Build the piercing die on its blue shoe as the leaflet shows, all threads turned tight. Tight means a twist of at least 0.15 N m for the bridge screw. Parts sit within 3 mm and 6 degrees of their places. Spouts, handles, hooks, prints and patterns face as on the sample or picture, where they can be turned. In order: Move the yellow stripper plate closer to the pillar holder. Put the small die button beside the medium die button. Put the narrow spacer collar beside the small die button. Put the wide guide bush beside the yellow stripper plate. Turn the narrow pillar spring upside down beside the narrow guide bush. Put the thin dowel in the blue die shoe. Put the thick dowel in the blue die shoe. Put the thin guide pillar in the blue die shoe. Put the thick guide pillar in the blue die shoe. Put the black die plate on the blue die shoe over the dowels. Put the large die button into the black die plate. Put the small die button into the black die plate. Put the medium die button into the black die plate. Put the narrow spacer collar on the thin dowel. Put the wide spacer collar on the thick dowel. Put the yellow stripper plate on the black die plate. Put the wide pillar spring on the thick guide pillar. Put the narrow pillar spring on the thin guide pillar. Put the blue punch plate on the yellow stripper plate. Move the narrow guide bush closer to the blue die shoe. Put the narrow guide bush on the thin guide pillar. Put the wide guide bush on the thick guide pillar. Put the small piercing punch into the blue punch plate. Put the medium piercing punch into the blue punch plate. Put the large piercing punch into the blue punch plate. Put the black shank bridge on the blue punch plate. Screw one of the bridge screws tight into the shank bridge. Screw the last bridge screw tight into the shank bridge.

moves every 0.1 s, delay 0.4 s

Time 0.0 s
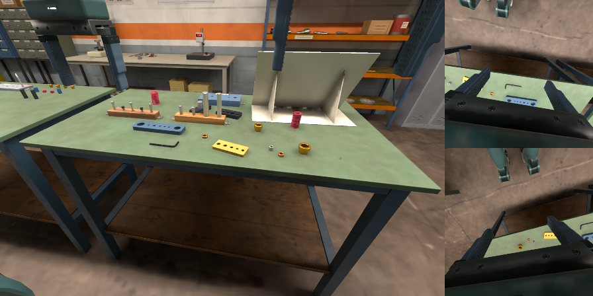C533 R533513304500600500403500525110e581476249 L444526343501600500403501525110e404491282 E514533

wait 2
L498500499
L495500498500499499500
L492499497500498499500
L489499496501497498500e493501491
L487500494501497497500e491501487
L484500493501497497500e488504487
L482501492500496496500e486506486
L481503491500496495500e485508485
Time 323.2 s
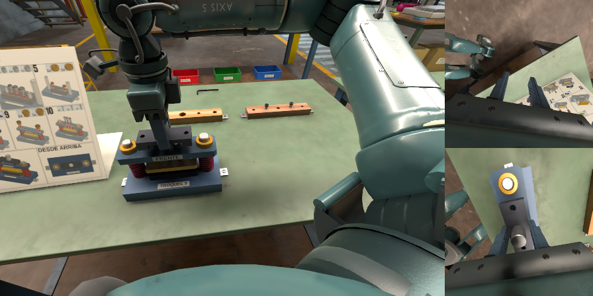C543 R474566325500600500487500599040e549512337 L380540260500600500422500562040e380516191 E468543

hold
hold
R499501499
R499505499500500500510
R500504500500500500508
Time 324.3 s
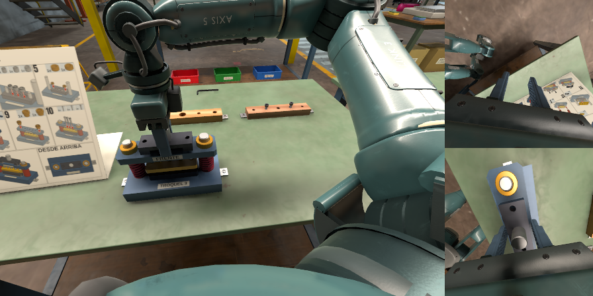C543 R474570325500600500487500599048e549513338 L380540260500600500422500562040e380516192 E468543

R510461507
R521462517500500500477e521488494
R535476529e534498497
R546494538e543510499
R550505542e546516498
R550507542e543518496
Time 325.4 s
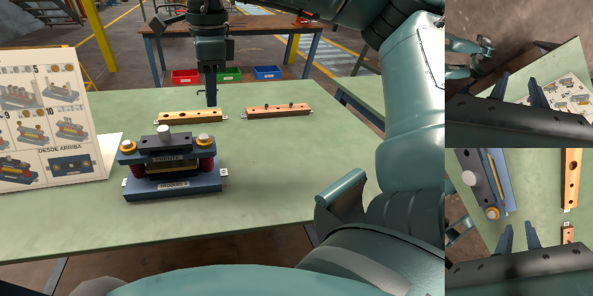C543 R502555349499600501487499599025e577517333 L380540260500600500422500562040e380516191 E468543

R549513541
R549514541
R549515541e508505496
R548518541
R546521540501501500500
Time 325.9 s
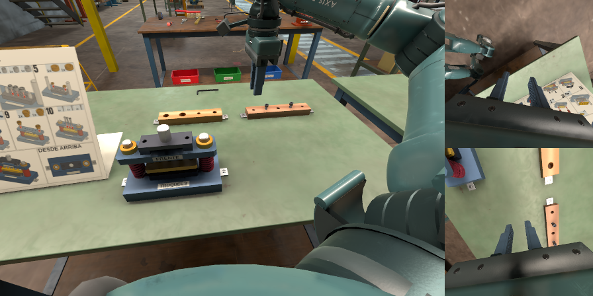C543 R530561372500600500487500599025e590525329 L380540260500600500422500562040e380516192 E468543

R540527534
R531530528
R518529518
R507525508
R501515503
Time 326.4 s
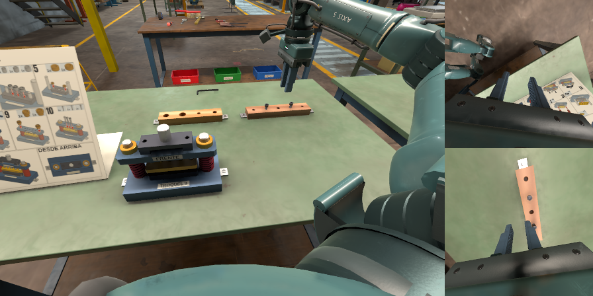C543 R557571394500600500488500599025e592529329 L380540260500600500422500562040e380516192 E468543

R500505501
R499500500500500500500
hold
hold
R500504501
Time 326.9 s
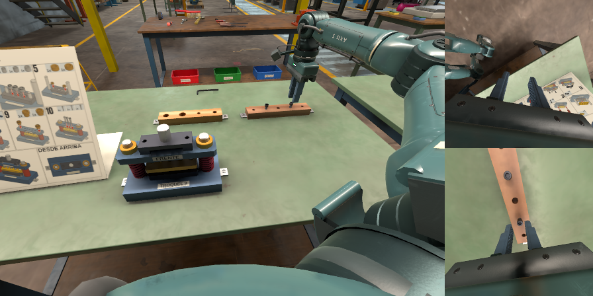C543 R564583400500600500487500599025e591533330 L380540260500600500422500562040e380516192 E468543

R500508502
R500510501
R500510500500500500475
R500506500
hold
hold
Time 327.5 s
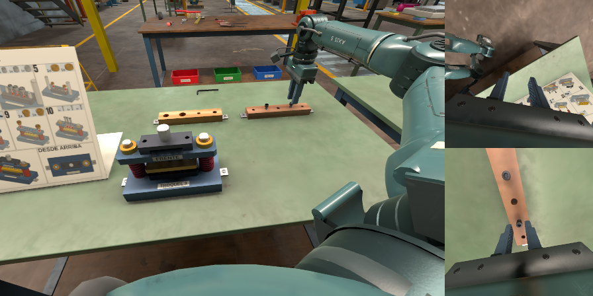C543 R564585401500600500487500599025e591533330 L380540260500600500422500562040e380516192 E468543

hold
R500498500
R500495500
hold
R500498500
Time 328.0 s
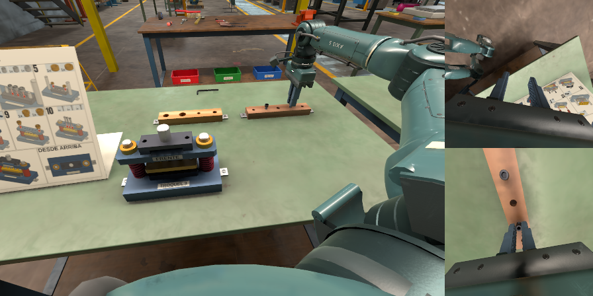C543 R564588401500600500487500599012e591534330 L380540260500600500422500562040e380516192 E468543

hold
hold
R499487500
R497473500500499500500
R485463497500495500500
R470461493500489500500e490483502
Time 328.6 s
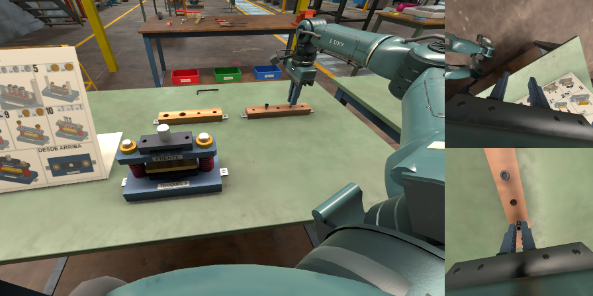C543 R564586401500600500487500599012e591534330 L380540260500600500422500562040e380516192 E468543

R458467486500479500500
R451475480499471500500
R449482476499467500500
R450486473500465501500
R452488472500465501500
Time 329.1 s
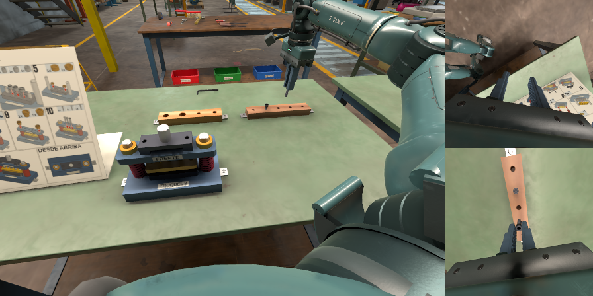C543 R552568397500600501470499595012e587527332 L380540260500600500422500562040e380516192 E468543

R453489471499466500500
R452490469499466500500e482490505
R453491468500466501500e481489505
R454491468500466501500e480491505
R455492467499466500500e475492506
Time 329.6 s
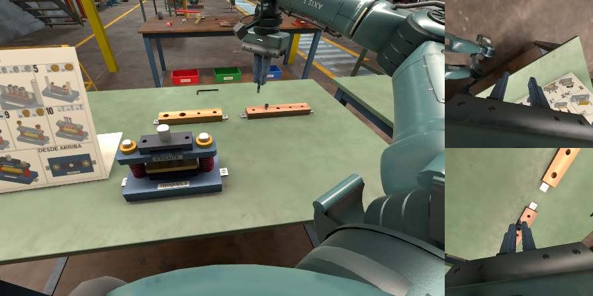C543 R525560382500600500418500557012e580523334 L380540260500600500422500562040e380516192 E468543

R456493466499466500500e474492505
R458493465500466500500
R459493464500466500500
R460493464499466500500
R461494464499466501500
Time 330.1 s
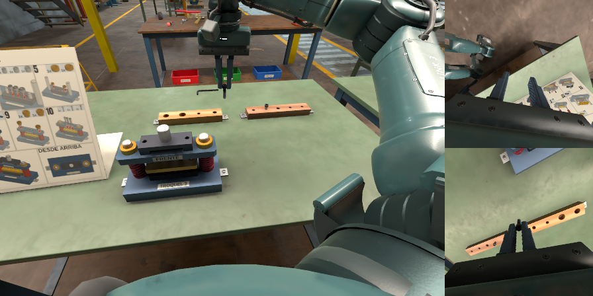C543 R499556364500600500400500494012e568518337 L380540260500600500422500562040e380516192 E468543

R462495463499466501500
R464496462500466500500e468493498
R467497462500466500500e469493496
R472499464500469500500e473496496
R478502469500474500500
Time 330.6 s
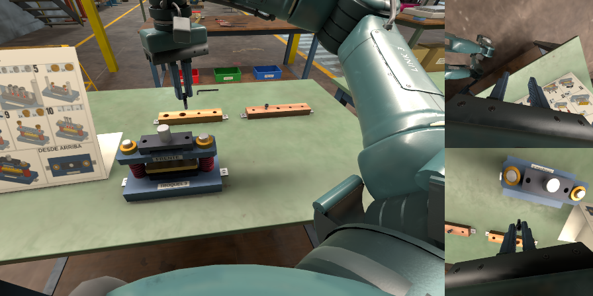C543 R478552343500600500425500434012e551515338 L380540260500600500422500562040e380516192 E468543

R485507476499483500500
R492512485499491501500
R497508493
hold
R500500500
